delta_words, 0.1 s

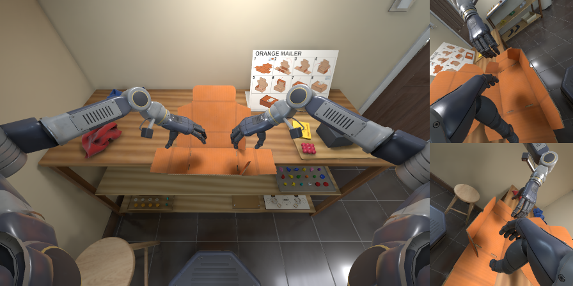R 117 483 385, -6 100 1, -100 -6 2, 62, tips 15 8 124, 21 85 126, 4 85 126, -13 85 121, -28 87 109. L -111 497 404, 1 100 0, -98 1 -18, 96, tips 15 22 118, 21 -117 118, 4 -117 119, -13 -117 115, -28 -114 95. Base. Head 0 50. Camera 1409, 0 77 64, 100 0 0

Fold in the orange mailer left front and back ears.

R left 36 down 4 away 12 tipright 1t500500500m500500499r500500500l500500500 L left 22 up 10 near 9 tipnear 4 ccw 11 tipright 2t500514488i500487489m500487490r500490493l498488488
